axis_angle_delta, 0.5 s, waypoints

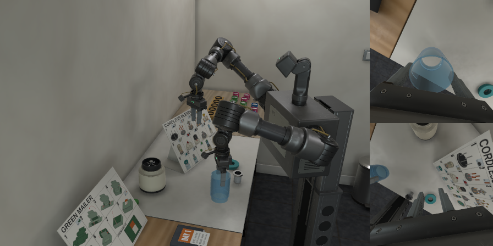R 442 -311 324, 0 0 -100, 44 -90 0, 36. L 382 -6 163, 0 0 -100, -6 -100 0, 91. Base. Camera 763 1376 1092, -14 -90 -42, -99 15 0

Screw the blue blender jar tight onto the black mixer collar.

right position: 0.1 0.1 -0.1; rotation: -0.54 0.83 0.13 0.2
left position: 5.7 9.4 4.3; rotation: 0.00 0.00 1.00 47.2; gripper: 8.1
base: 0.0 0.0 0.0
